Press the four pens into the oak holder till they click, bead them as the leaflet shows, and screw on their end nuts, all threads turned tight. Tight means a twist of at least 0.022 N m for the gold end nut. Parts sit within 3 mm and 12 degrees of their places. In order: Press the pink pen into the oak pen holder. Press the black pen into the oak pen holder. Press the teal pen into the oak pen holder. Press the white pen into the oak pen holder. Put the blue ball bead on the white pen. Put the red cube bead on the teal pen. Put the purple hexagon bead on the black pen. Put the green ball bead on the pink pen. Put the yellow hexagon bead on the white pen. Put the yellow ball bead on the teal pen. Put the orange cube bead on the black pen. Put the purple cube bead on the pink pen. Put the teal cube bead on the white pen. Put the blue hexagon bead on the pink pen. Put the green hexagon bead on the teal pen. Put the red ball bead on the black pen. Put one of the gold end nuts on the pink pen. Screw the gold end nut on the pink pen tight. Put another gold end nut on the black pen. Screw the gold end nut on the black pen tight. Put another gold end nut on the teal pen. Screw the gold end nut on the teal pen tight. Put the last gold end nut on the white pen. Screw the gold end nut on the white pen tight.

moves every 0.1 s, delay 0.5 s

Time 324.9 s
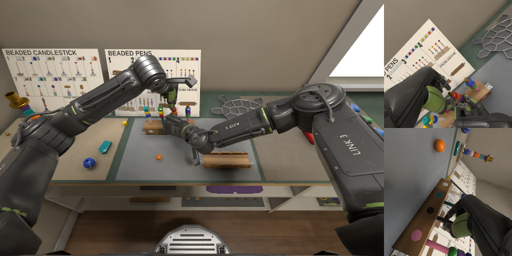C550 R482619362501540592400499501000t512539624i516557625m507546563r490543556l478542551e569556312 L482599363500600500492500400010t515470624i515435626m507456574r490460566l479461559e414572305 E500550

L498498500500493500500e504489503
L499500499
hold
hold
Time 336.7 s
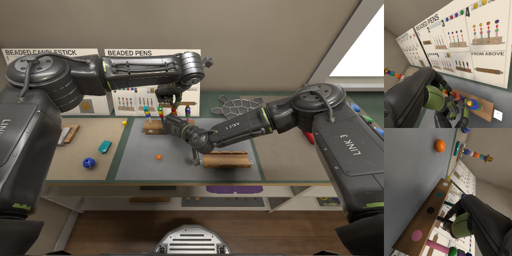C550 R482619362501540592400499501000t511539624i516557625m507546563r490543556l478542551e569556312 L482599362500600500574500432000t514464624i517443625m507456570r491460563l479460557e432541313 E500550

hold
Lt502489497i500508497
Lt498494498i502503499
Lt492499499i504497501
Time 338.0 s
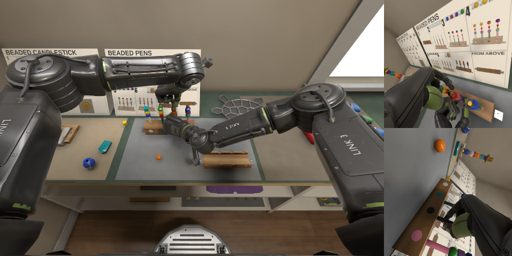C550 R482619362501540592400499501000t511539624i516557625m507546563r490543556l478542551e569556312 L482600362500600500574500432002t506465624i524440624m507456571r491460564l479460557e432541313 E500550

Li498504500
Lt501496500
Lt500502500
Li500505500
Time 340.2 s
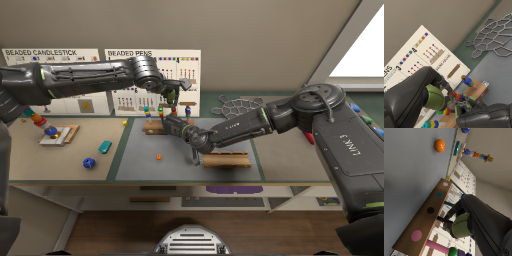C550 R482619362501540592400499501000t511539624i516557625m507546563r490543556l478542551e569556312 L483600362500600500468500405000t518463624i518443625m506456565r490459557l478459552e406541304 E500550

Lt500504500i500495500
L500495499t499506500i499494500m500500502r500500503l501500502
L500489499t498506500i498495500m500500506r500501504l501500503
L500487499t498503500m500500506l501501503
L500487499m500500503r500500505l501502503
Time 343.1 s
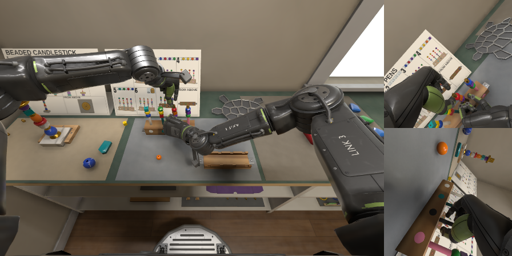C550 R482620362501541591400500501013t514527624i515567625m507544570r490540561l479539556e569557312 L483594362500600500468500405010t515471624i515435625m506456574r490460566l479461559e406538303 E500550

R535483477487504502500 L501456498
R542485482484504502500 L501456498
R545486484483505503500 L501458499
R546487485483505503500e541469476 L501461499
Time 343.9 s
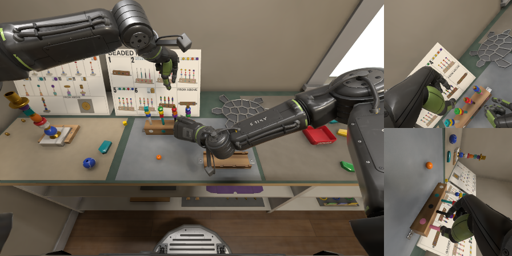C550 R496611347503557582400498506012t515528624i515566625m507544574r490540566l478539560e585544308 L483572362500600500468500405013t515473624i515433625m506456574r490460566l479461559e407528301 E500550

R543488486483504502500e527477461
R540488486484504503500e514467465
R534489490487504502500e510474471
R527490493491504501500e513493476 L498499499
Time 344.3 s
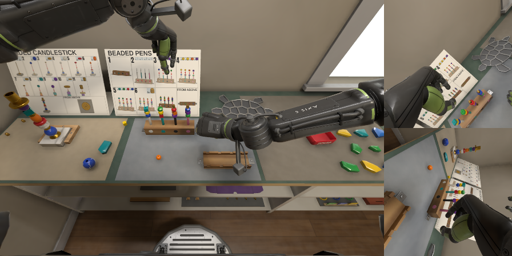C550 R516607340505576565401495514012t515528624i515566625m507544574r490540566l478539560e603532295 L483559362500600500468500405013t515473624i515433625m506456574r490460566l479461559e409523301 E500550

R523493494491503501500e516507479
R523494493491502501500e518517479
R529492490489503502500e523530472
R538489487485504502500e524538467
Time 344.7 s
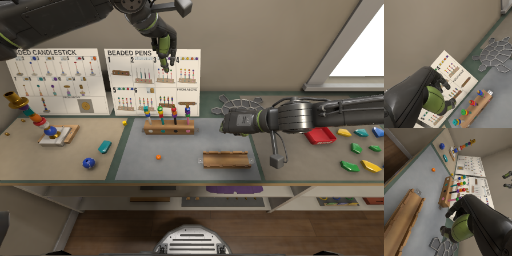C550 R535602332505590543402495521012t515528624i515566625m507544574r490540566l478539560e615522278 L483559362500600500468500405013t515473624i515433625m506456574r490460566l479461559e409522301 E500550

R542488485483504503500e518536470
R541488485484504503500e512528475
R532491489488503502500e507519483
R520494493492502500500e503510492
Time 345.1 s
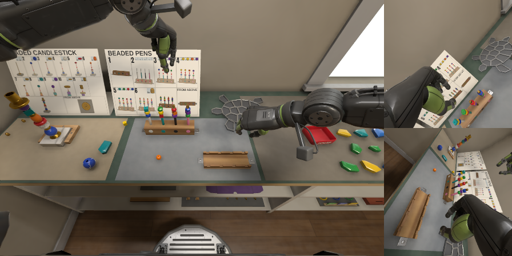C550 R547599329504595530404496526012t515528624i515566625m507544574r490540566l478539560e622524267 L483559362500600500468500405013t515473624i515433625m506456574r490460566l479461559e409523301 E500550

R510497497495501499500
hold
hold
hold
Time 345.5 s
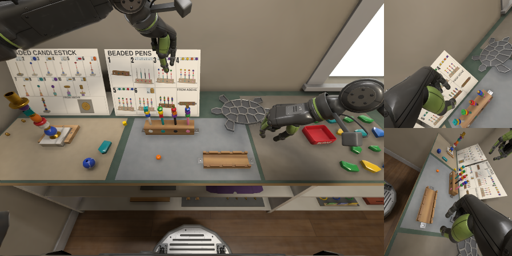C550 R564595322500600508405498533012t515528624i515566625m507544574r490540566l478539560e631539253 L483559362500600500468500405013t515473624i515433625m506456574r490460566l479461559e408522301 E500550

hold
hold
hold
R497499499 L498498498
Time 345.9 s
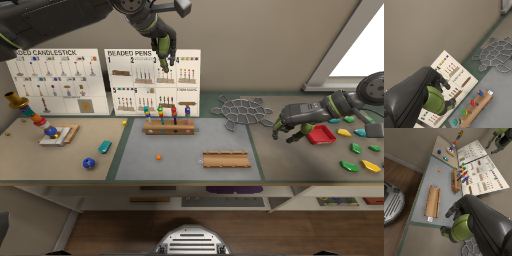C550 R570593320500600500406500534012t515528624i515566625m507544574r490540566l478539560e632542251 L483559362500600500468500405013t515473624i515433625m506456574r490460566l479461559e409523301 E500550

hold
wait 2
B500502500
B500509500
B500521500
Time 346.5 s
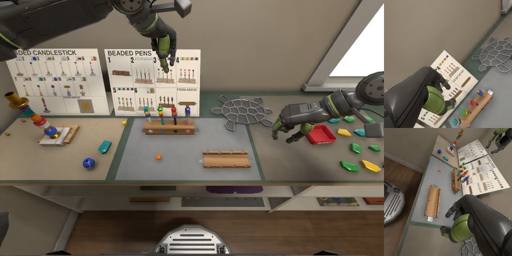C550 R570594320500600500406500534012t515528624i515566625m507544574r490540566l478539560e632542251 L483559362500600500468500405013t515473624i515433625m506456574r490460566l479461559e408522301 E500550

B500534500
B501545500
B501553500
B501559500
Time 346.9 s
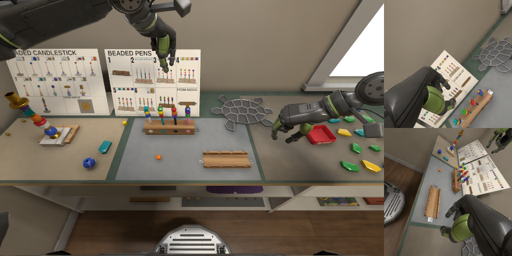C550 R569594320500600500406500534012t515528624i515566625m507544574r490540566l478539560e631542251 L482558362500600500468500405013t515473624i515433625m506456574r490460566l479461559e408522301 E500550

B501561500
B501560499
B500557499
B500552500
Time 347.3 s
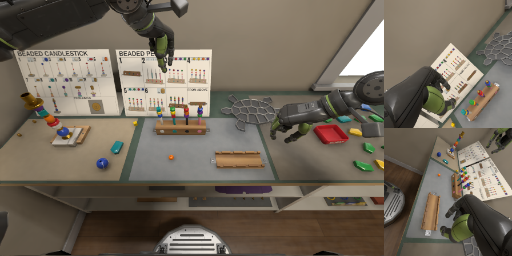C550 R568594320500600500406500534012t515528624i515566625m507544574r490540566l478539560e633541252 L481558362500600500468500405013t515473624i515433625m506456574r490460566l479461559e409523300 E500550

B500544500
R501499499 B501535500
B501523500
B500510500
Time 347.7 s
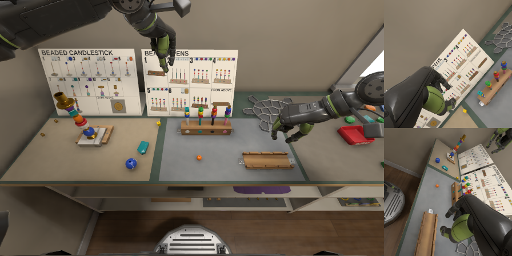C550 R570593320500600500406500534012t515528624i515566625m507544574r490540566l478539560e635542251 L483559362500600500468500405013t515473624i515433625m506456574r490460566l479461559e412522300 E500550

hold
hold
hold
hold
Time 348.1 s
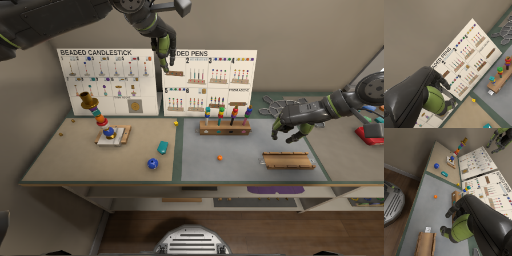C550 R570593320501600500406501534012t515528624i515566625m507544574r490540566l478539560e635542251 L483558362501600500468500405013t515473624i515433625m506456574r490460566l479461559e411522301 E500550

hold
hold
hold
hold
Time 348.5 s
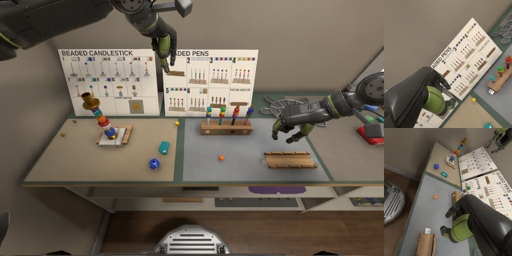C550 R570594320500600500406500534012t515528624i515566625m507544574r490540566l478539560e631542251 L483558362500600500468500405013t515473624i515433625m506456574r490460566l479461559e408522301 E500550

hold
R495501502504500499500i500499500 L489503500500500501500
R488503505508499498500 L475507502501500502500
R482505507512498496500 L462512504501499503500
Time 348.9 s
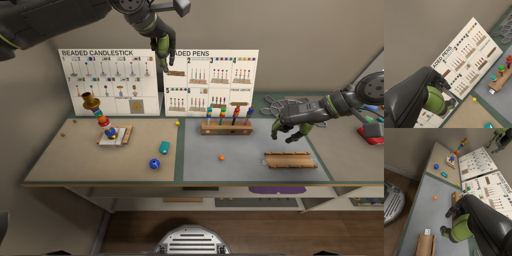C550 R570593320500600500406500534012t515528624i515566625m507544574r490540566l478539560e632542251 L482559362500600500468500405013t515473624i515433625m506456574r490460566l479461559e409522300 E500550

R478507509515498495500 L453515505501499503500
R477509511516498496500 L450516505501500504500e473511484
R478509511517498496500 L451516505502500504500e475510483
R479509511517497496500 L451516506502499504500e477511483
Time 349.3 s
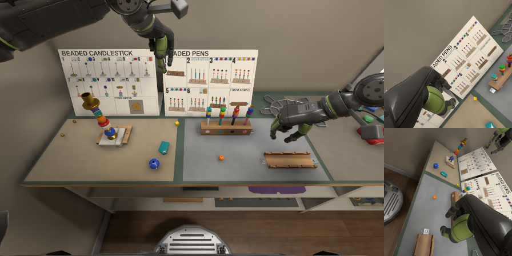C550 R568594322501600504406500534012t515528624i515566625m507544574r490540566l478539560e631542251 L479560363499600500468499405013t515473624i515433625m506456574r490460566l479461559e407523300 E500550

R478509511517497496500e495501517 L451517506501499504500
R478509511517498495500e495504519 L451517505501499504500
R478509511517498495500e493506521 L451517505501500504500
R478509511517497496500e491511522 L450517506501500505500
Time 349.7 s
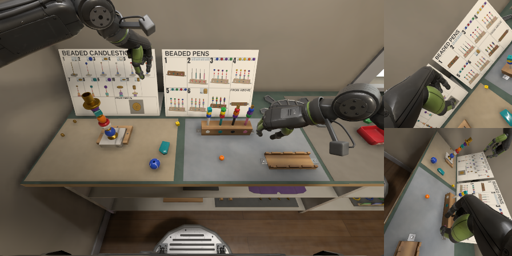C550 R560598327507596525405499531011t515528624i515565626m507544574r490540566l478539560e631541255 L460567365494600502469500405013t515473624i515433625m506456574r490460566l479461559e397528294 E500550

R479510511518497496500e491515522 L451516506502499505500
R479509512518498496500e489520524 L452515505502499504500
R479509513518498496500 L451516505501499504500
R480509513518497495500 L452517505501499504500
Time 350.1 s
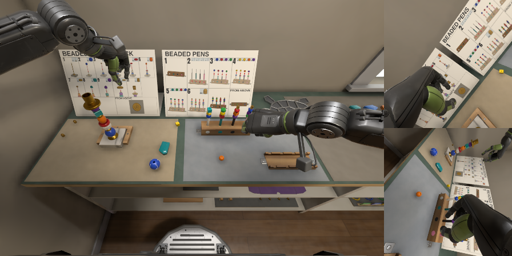C550 R550603333513586549404499527011t515528624i515565626m507544574r490540566l478539560e629541262 L438575368487599504470500405013t515473624i515433625m506456574r490460566l479461559e387533287 E500550

R480509513517497495500 L453517504502499504500
R480510513517498496500 L453520499502500505500
R481510513517498496500 L455523494502500505500
R487509515512498497500 L458526488502499505500
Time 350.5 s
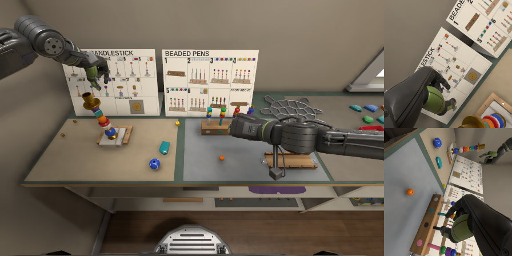C550 R541606340515570570403498523011t515528624i515565626m507544574r490540566l478539560e625547272 L415582371481598505471499404013t515473624i515433625m506456574r490460566l479461559e380538280 E500550

R495509516507499499500 L461528483502499504500
R500506513 L465530479501499504500
R502504509e497499504 L467531476501499505500
L468531475502499505500
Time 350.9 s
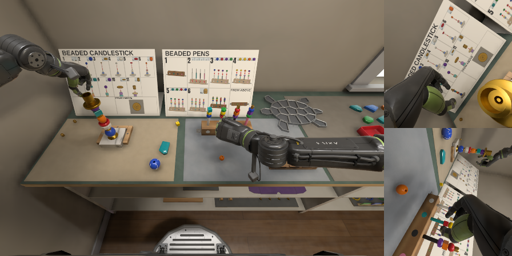C550 R532611346517549585402500520011t515528624i515565626m507544574r490540566l478539560e618559281 L394591372474596507471500404013t515473624i515433625m506456574r490460566l479461559e376543274 E500550

L468531475502500504500
R501499499 L470532477501500504500
L472531481501499503500
L479528489501499502500
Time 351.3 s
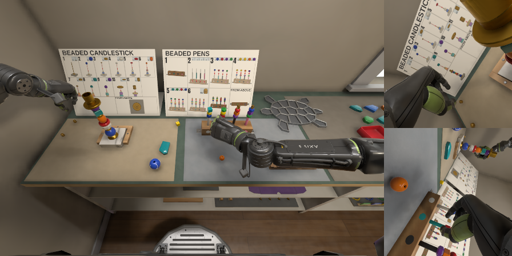C550 R529614353517541590402500518011t515528624i515565626m507544574r490540566l478539560e614566285 L377605365468594509473500404013t515473624i515433625m506456574r490460566l479461559e372548265 E500550

L487522497
L494515501
L497509501e501498507
L499503499e501497505
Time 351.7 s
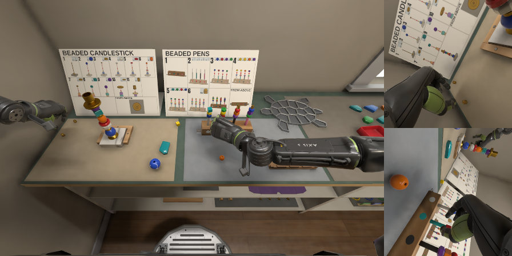C550 R530614354516541590402500518011t515528624i515565626m507544574r490540566l478539560e614565286 L362619355462592511473500404013t515473624i515433625m506456574r490460566l479461559e369551255 E500550

L500498499e500499501
Le500500502
hold
hold
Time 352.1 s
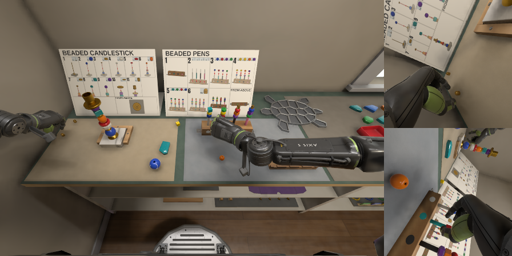C550 R530614354516541590402500518011t515528624i515565626m507544574r490540566l478539560e614565286 L357629353461591511474500404013t515473624i515433625m506456574r490460566l479461559e369553255 E500550

hold
hold
R502499499 L502498499
L503498499
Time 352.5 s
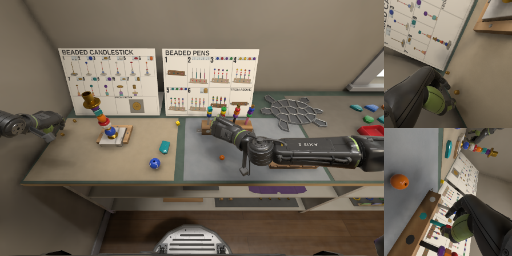C550 R530613354516541590402500518011t515528624i515565626m507544574r490540566l478539560e614565286 L356629353461591511474500403013t515473624i515433625m506456574r490460566l479461559e369552256 E500550

R502499499
hold
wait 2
L501500500
L502501501
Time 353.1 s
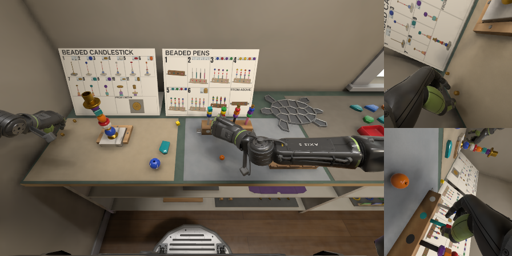C550 R530613354516541590402500518011t515528624i515565626m507544574r490540566l478539560e614564286 L357628353461591511474500403013t515473624i515433625m506456574r490460566l479461559e369552256 E500550

L504503502
L503503501
L501503500
L499503500
L498504500
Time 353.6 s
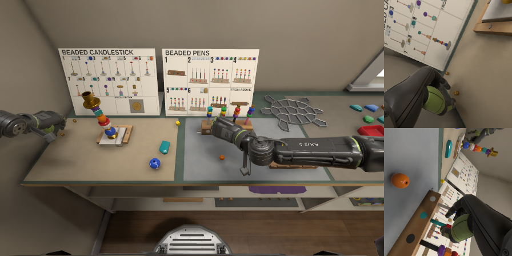C550 R530613354516541590402500518011t515528624i515565626m507544574r490540566l478539560e614564286 L357629354461591511474500403013t515473624i515433625m506456574r490460566l479461559e369552257 E500550

L498504500
L499503500
L499503500
L499503500
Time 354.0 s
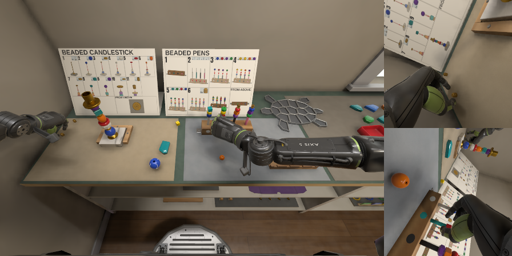C550 R530614354516541590402500518011t515528624i515565626m507544574r490540566l478539560e614564285 L357631354461591511474500403013t515473624i515433625m506456574r490460566l479461559e369552258 E500550

L499503499
L500504499
L501498499
L500498499t501500501
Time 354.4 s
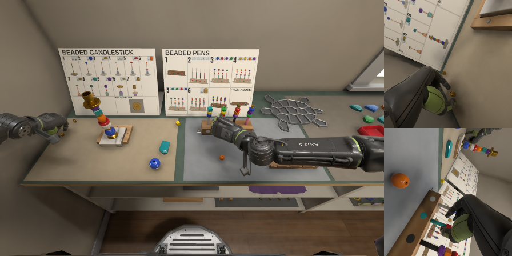C550 R530614354516541590402500518011t515528624i515565626m507544574r490540566l478539560e614564286 L356633355461591511474500403013t515473624i515433625m506456574r490460566l479461559e370553259 E500550

hold
hold
hold
hold
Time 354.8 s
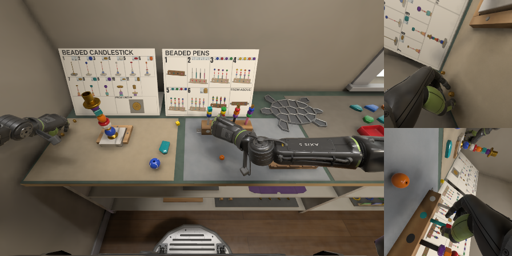C550 R530613354516541590402500518011t515528624i515565626m507544574r490540566l478539560e614564286 L355635355461591511474500403013t514473624i515433625m506456574r490460566l479461559e370554261 E500550

L501499498
L501499497
L501498497
L502498497t501501499
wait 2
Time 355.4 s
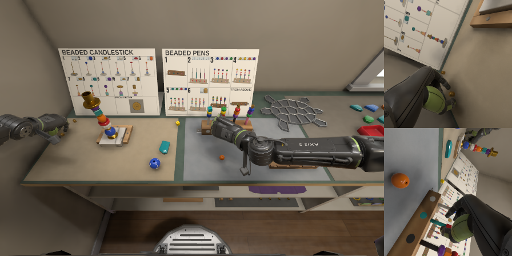C550 R530613354516541590402500518011t515528624i515565626m507544574r490540566l478539560e614564286 L355634355461591511474500403013t515473625i515433625m506456574r490460566l479461559e370553260 E500550

hold
hold
Lt500497501i500503501
hold
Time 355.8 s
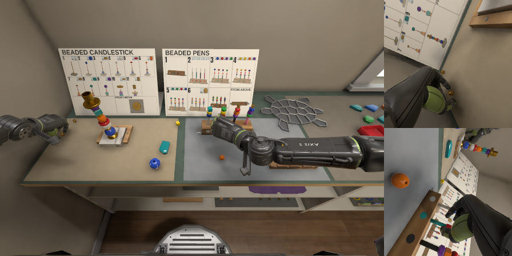C550 R530613354516541590402500518011t515528624i515565626m507544574r490540566l478539560e614564286 L356634354461591511474500403013t515473624i515433625m506456574r490460566l479461559e370553259 E500550

Li500505500
Lt500495500i501507500
L501499499t500495500i501507500
Lt500495500i501506500
Lt500495500i501507500
Lt500499499i500504499
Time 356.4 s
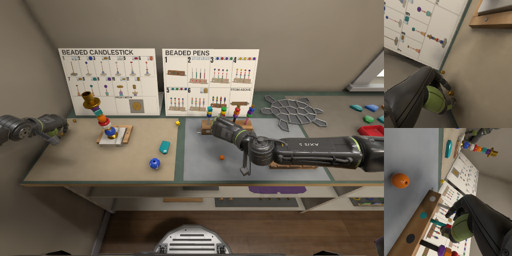C550 R530613354516541590402500518011t515528624i515565626m507544574r490540566l478539560e614564286 L356634354461591511474500403010t515471625i515435626m506456574r490460566l479461559e370553259 E500550

Lt500494498i501507497m500500499r500500499
Lt500492497i501509496m500500497r500500497l501499498
Lt501493498i501504497
Li501503498m500500497r500500497l501500497
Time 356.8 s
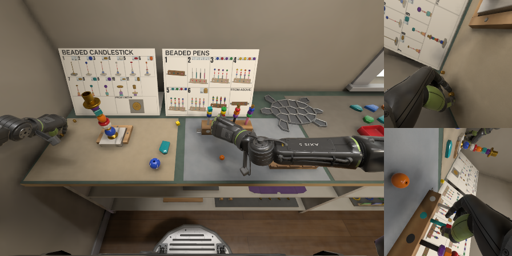C550 R530614354517541590402500518011t515528624i515565626m507544574r490540566l478539560e614564286 L356634354461591511474500403003t515467625i516442626m506456574r490460566l479461559e370553259 E500550

Lt501495499m500500497r500500497l500500498
Li501505499m500500497r500499498
hold
L503493498e500494500
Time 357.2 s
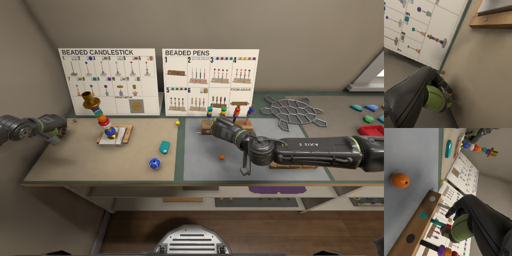C550 R530614354517541590402500518011t515528624i515565626m507544574r490540566l478539560e614564286 L356634354461591511474500403001t515467624i516444626m506456572r490460564l479461558e370553259 E500550

L507483497
L515472495500501500500
L525465491500502500500
L535465487500505500500
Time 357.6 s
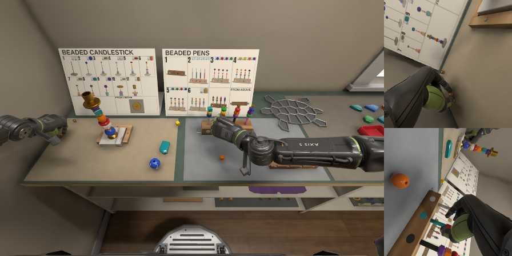C550 R530613354516541590402500518011t515528624i515565625m507544574r490540566l478539560e614564286 L356634354461591511474500403002t515466624i516443626m506456569r490460561l479461556e370553259 E500550

L543475483500510500500
L547484481500513500500r499499499l500499499
L548489480500513500500t501494498i501507497m500500499r499499498
L549491480500513500500t501493498m500500498l500499498
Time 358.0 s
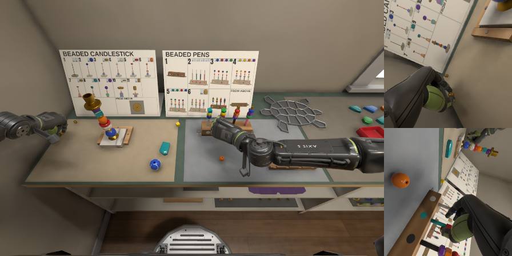C550 R530615354517541590402500518011t515528624i515565626m507544574r490540566l478539560e614565285 L361628352461591511473500404002t515466624i516443626m506456568r491459561l479461556e369552256 E500550

L549492479500514500500t501492497i501508497m500500497r500499498l500499498
L549492479500514500500t501493498i501507498r500499498l500499498
L548491479500513501500t501492498m500499498r500499498
L549491480500513500500t501492498i501509497m500499498l500500498
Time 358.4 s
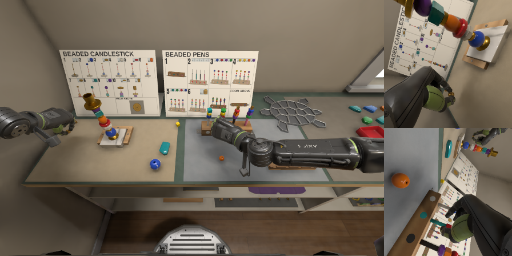C550 R530615354517541590402500518011t515528624i515565626m507544574r490540566l478539560e614565286 L379618346463591518458501409002t515466624i516443626m506456568r490459561l479460555e367550247 E500550

L549491480500513500500r500500498
L549491480500514500500t501493498i501508497
L548491480500514500500t501496499i501505499m500501500r500501500l501500500
L549491481500513500500i501504499m500501502r500500502l501500502
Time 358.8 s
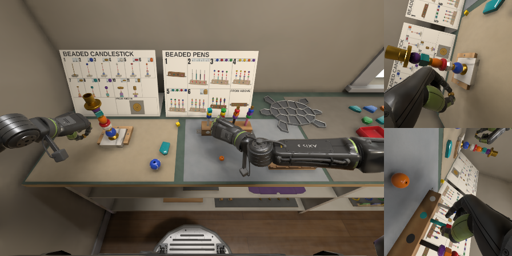C550 R530615354517541590402500518011t515528624i515565626m507544574r490540566l478539560e613565286 L401614337467591525441501420001t515466624i516444626m507456565r490458558l478459553e366550242 E500550

Re500500500 L549491483500513500500m500501503r500501503l501501503e504496523
L550491488500514500500t500496499
L551490495500515500500
L551491502500515500500
